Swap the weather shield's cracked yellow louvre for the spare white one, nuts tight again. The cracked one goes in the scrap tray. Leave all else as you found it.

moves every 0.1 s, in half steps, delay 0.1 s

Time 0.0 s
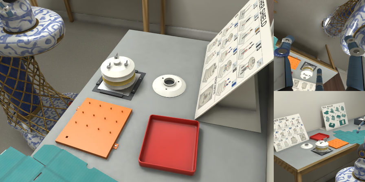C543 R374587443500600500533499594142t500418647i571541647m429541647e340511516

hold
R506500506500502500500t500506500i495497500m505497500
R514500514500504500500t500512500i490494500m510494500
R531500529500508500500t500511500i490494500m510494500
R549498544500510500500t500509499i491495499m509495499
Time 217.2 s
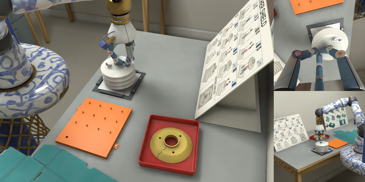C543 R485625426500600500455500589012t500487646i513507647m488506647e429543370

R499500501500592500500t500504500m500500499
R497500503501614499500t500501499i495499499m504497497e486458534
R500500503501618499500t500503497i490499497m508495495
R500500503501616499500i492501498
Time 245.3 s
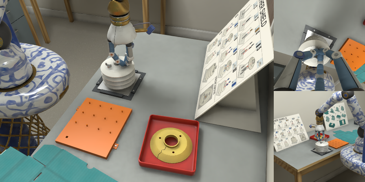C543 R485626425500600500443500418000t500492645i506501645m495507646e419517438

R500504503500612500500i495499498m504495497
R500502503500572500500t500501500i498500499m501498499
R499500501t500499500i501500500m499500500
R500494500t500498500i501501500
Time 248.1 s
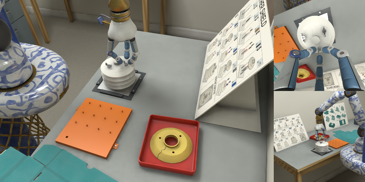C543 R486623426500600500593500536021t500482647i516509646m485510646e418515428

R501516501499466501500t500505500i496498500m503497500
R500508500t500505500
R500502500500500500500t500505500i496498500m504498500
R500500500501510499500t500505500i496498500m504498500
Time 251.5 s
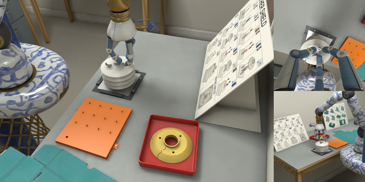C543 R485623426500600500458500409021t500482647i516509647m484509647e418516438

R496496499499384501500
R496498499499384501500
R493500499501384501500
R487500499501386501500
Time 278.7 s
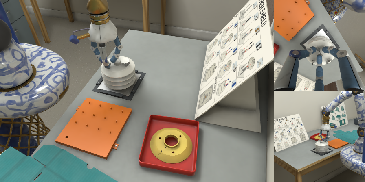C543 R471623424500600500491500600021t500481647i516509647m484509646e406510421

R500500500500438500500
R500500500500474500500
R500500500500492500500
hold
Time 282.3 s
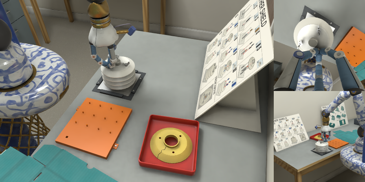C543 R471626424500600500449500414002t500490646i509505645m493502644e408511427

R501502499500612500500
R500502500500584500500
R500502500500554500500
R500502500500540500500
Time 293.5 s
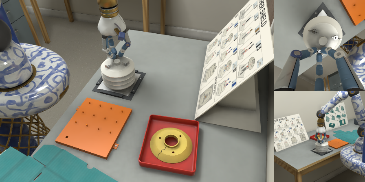C543 R476625438500600500402500518011t500483647i511506647m490506647e413513427

R500500497500622500500t500504499i495497498m503498498
R499500496500622500500t500508497i490494495m506496495
R497500497501622499500t500511496i487492493m509494493
R497502497501622499500t500509496i489493494m508495494
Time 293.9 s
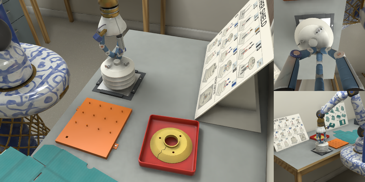C543 R477625437500600500451500587009t500483647i510506647m493504646e413513429

R497502497500622500500i491495495m507497496
R497502497501622501500i491494495
R496502499500622500500m508497495e499502516
R497502500500622500500
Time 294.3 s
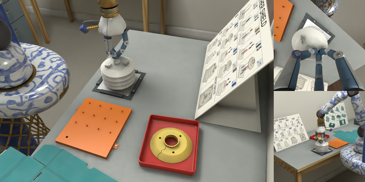C543 R477625437500600500537500593003t500487645i508505646m494501645e412513431

R497502500500620500500
R497502500500622500500
R496502501500622500500
R497502503500622500500
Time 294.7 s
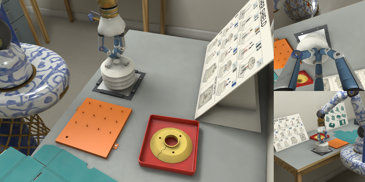C543 R476625437500600500596500528003t500487645i508505646m494501645e411513433

R497502503500622500500e498502518
R497502503500620500500
R499502504500620500500
R500502503501622499500
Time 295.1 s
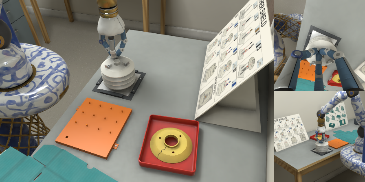C543 R476625437500600500582500443003t500487645i508505646m494501645e411513436

R500502503501622499500
R500502503501622501500e500506525
R500502503501620501500
R501502501500620500500
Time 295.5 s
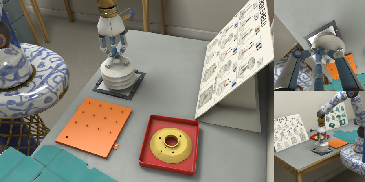C543 R476625437500600500506500400003t500487645i508505646m494501644e410514440

R501502501500614500500m508498496
R501502501500572500500t500503499i495497497m504501498
R501498501500526500500t500498500i502502499m496505501
R501492499500504500500t500495501i507504501m491508502
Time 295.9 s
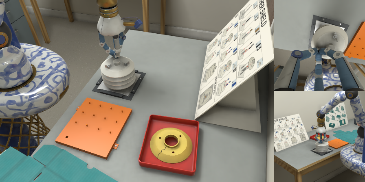C543 R476625438500600500436500423003t500487645i508505646m494501644e410515444

R501486499500492500500t500494501i508505501m489508503
R500486500500450500500m492506502
R500492500500406500500i503501501m497502501
R501496499500384500500i501500500
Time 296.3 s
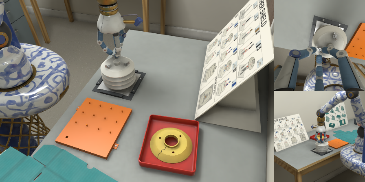C543 R476623438500600500447500415020t500481646i515509646m485509647e409514443

R501498499500380500500t500501500
R500498500500378500500
R499500499500378500500e501498490
R499500499499380501500
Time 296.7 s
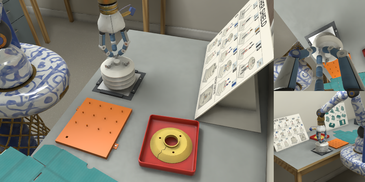C543 R476623438500600500531500405021t500481646i516509646m484509647e409513438

R500500500499380501500
R501498499500380500500
R501500499500380500500
R500500500499380501500
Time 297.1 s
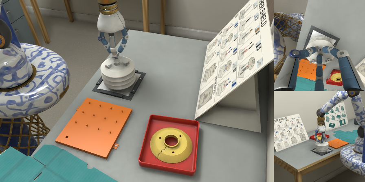C543 R476622437500600500593500464021t500482646i516509646m484509647e409512435

R500500500499380501500
R500498500500380500500
R500500500500380500500
R500500500499380501500
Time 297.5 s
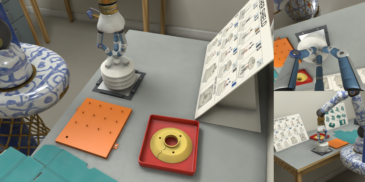C543 R476622438500600500586500550021t500482646i516509646m484509647e410512433

R501500499499378501500
R500500497500378500500
R499500499500380500500
R500500500499380501500e501500499
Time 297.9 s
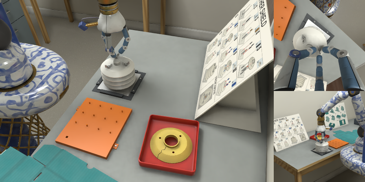C543 R476623437500600500515500599021t500482646i516509646m484509647e410512430

R500498500499380501500
R500500500500380500500
R500500497500380500500
R501500499500380500500
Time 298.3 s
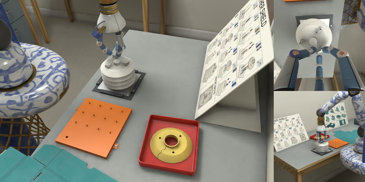C543 R476623437500600500432500574021t500482646i516509646m484509647e411512429

R500500500500386500500
R500498500500422500500
R500498500500464500500
R500500500500488500500
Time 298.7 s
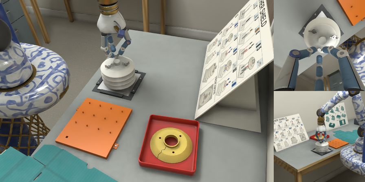C543 R476622437500600500400500506021t500482646i516509646m484509647e411512427

hold
hold
R500508500500514500500
R499518499500524500500t500502500i498499500m503498500
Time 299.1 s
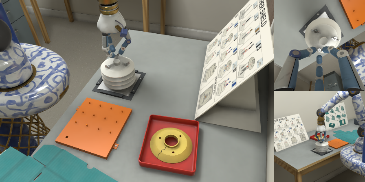C543 R476623437500600500400500501021t500482646i516509646m484509647e411512427

R500516497500518500500t500505500i496498500m505497500
R500508500500508500500
R500502500500504500500t500505500i496498500m505497499
R500500500500510500500t500505500i496498500m505497499
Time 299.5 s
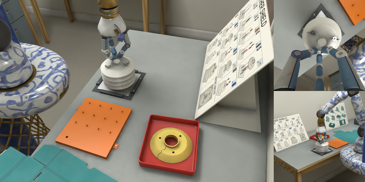C543 R476625437500600500401500513013t500486646i513508647m488507647e413513428

R500500500500552500500t500505500i500501500m501499500
R500500500499596499500t500501500i498499499m502499499
R499500501499616499500t500503498i492497496m507496496e496500516
R497500500501620499500t500505496i487495493m511493493
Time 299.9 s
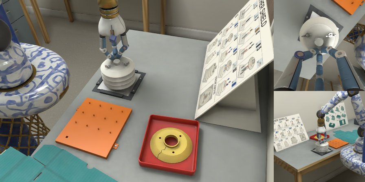C543 R476625437500600500412500548010t500490647i514506647m489507647e412513428

R499500501501622499500t500507496i486495493m512492493
R500500500500622500500t500502499i492498497m506496497
R500502500500622500500t500502499i493500497m506496497
R500502500500622500500i492499497m507495496
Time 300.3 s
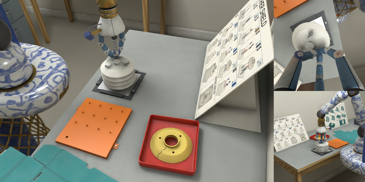C543 R476625437500600500482500598002t500493644i510502645m492505645e411512431

R500502500501622501500t500503498i491498495m508494495e500502517
R500502500501622501500t500504498i490498495m509494495
R500502500500622500500
R500502500500620500500
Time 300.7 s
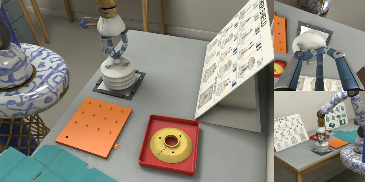C543 R476625438500600500566500575002t500493644i510502645m493506645e411513434

R500502500500622500500
R500502500500622500500
R501502499500622500500e501504521
R501502499503622500500
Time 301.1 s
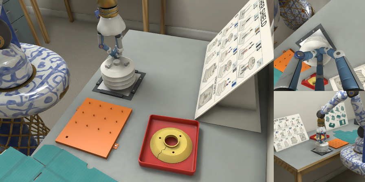C543 R476625438500600500600500495001t500494644i510502645m493506645e411513436

R501502499503620500500
R500502497500620500500
R500502497500622500500m508494495
R499502499500622500500e500506528
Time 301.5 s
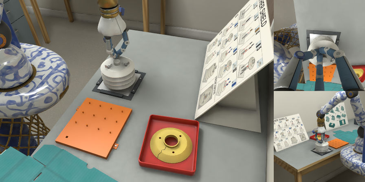C543 R476625438500600500559500419001t500493644i510501645m493505645e411514440

R500502497500622500500
R499502499500622500500
R499502499500622500500
R499502499500614500500i491498496e498512535
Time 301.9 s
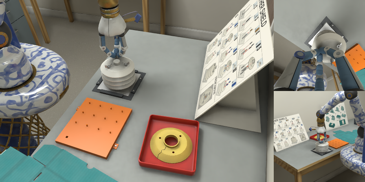C543 R477625437500600500473500404001t500493644i510501645m493505645e411515446

R499502499500572500500t500500499i494500498m504497497
R499498499t500493501i501504500m497501500
R499492499500504500500t500489502i506507501m492504501
R499486501500492500500i506508502m491504502
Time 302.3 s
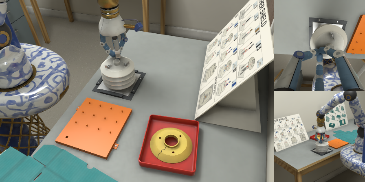C543 R477625437500600500427500432003t500491644i511501645m492505645e411517450

R497486500500450500500i506508502
R499490499500406500500i503507502
R501496499500384500500i500502500m499501500
R500498500500380500500
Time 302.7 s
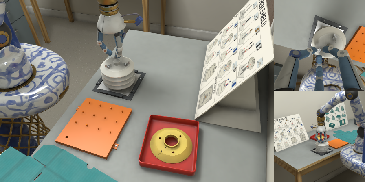C543 R476623437500600500455500411021t500482646i517510647m484509647e409515446

R500498500500380500500i499498500
R500500500500380500500
R500500500500378500500e500496486
R500500500500380500500
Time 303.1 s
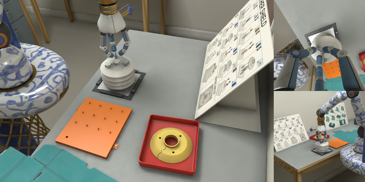C543 R476623437500600500541500409021t500482646i516509647m484509647e409513440

R500500500500380500500
R499500499500380500500
R499498499499380501500
R499498501499380501500
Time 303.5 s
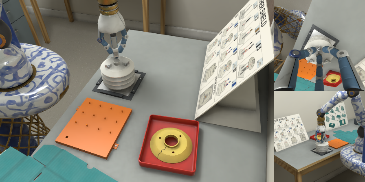C543 R476623437500600500597500475021t500482646i516509647m484510647e410513436

R500500500500380500500
R500500500500380500500
R500500500499380501500
R500500500499378501500
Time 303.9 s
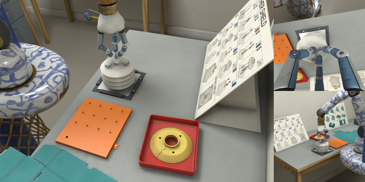C543 R476623437500600500580500559021t500482646i516509647m484510647e410512433

R499500501500378500500
R499498501500380500500e500500497
R499498499499380501500
R500500500499380501500
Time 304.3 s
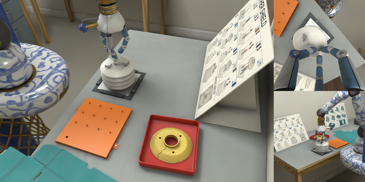C543 R476623437500600500504500600021t500482646i516509647m484510647e410512432

R500500500500380500500
R500500500500380500500
R499500501500380500500
R500500500500386500500
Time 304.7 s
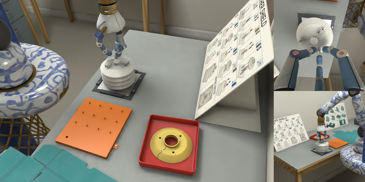C543 R476623437500600500425500566021t500482646i516509647m484510647e410512430

R499500499500422500500
R499500499500464500500
R500500500500488500500
hold
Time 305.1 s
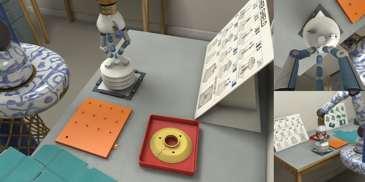C543 R476623437500600500401500513021t500482646i516509647m484510647e410512428

hold
hold
R500508500500486500500
R500516500500474500500t500502500i497498500m502498500
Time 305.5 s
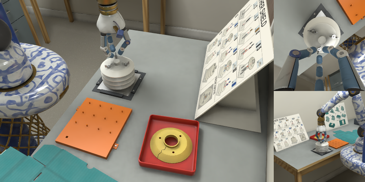C543 R476623437500600500401500511021t500482646i516509647m484510647e411512428

R500516500500482500500t500504500i495497500m504497500
R500508500t500504500i495497499m504497500
R500502500500502500500t500504500i494497499m505497500
R500500500500510500500t500504501i495497500m500500499
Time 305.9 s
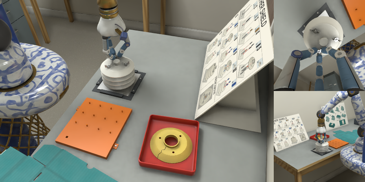C543 R476626437500600500400500500013t500486646i512506647m487507647e412513428

R500500500500552500500t500504500i498499500m499500499
R501500501500596500500t500502499i497498498m505497498
R501500501500616500500t500504496i494497495m510492495
R501500501500620500500t500507495i490495494m513489493
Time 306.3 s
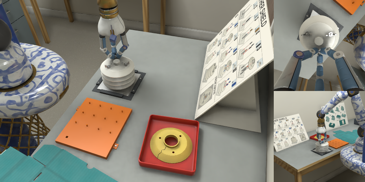C543 R476626438500600500411500546009t500488647i509505646m488509647e412513429

R503500500500622500500t500504497i496498497m506492496
R501500499500622500500t500501500i498498499m504495498
R501500499500622500500t500501500i497498498m505495497
R501500499500622500500t500502500i496498498m506494496
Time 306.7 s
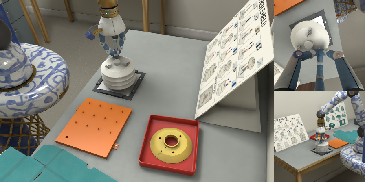C543 R476626438500600500480500598000t500492644i506503644m493507645e412513431

R503502497500622500500t500503499i494497497m507493495e500502517
R501502496500622500500
R500502497500622500500
R499502496500622500500
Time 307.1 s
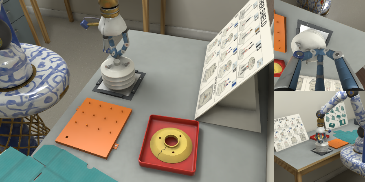C543 R477626438500600500565500576000t500492644i506503644m494507645e412513434

R499502496500622500500
R497502497500622500500e498502518
R497502497500622500500
R497502497500622500500
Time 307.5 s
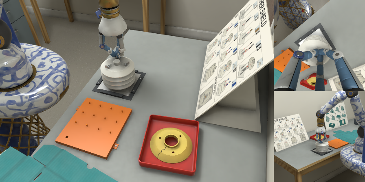C543 R477626437500600500600500496000t500492644i506503644m494507645e412513437

R496502499500620500500
R496502499500620500500
R496502499500622500500e496504527
R496502501500622500500
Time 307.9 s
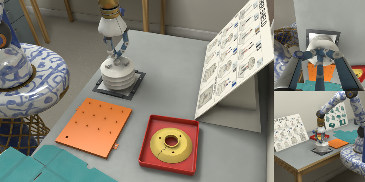C543 R477626437500600500560500420000t500492644i506502644m494507645e412514440

R496502501500622500500
R496502501500622500500
R496502501500622500500
R497502503500612500500e497512540
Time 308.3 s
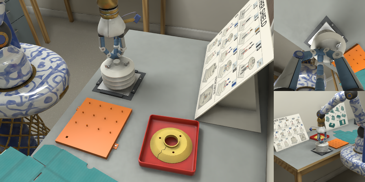C543 R476626437500600501474500403000t500492644i506502644m494507645e411515446

R499500501499572501500t500500499i498500498m503495497
R500498503t500494501i505504501m496499500
R500492500500504500500t500490502i510507502m491502501
R500486500500492500500t500490503i509506503m490502502
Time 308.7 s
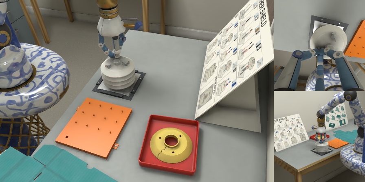C543 R476625437500600500436500423005t500489644i508504644m492508645e410517451

R499486501500450500500i506504502m490501502
R501492501500404500500t500498501m495501501
R501496499500384500500m499500500
R500498500500380500500
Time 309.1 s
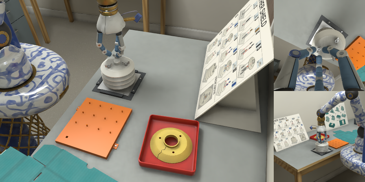C543 R476623437500600500478500403022t500481647i515509646m483509647e409515447

R500498500500380500500m501500500
R500498500500380500500
R500500500500380500500m501500500
R500500500500380500500
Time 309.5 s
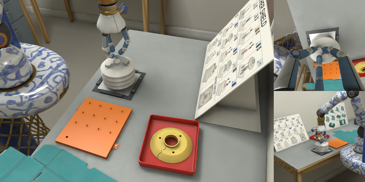C543 R476623437500600500562500421022t500481647i515509647m483509647e409513440

R500500500499380501500
R501500501499380501500e501500493
R501500501500380500500
R500500500500380500500
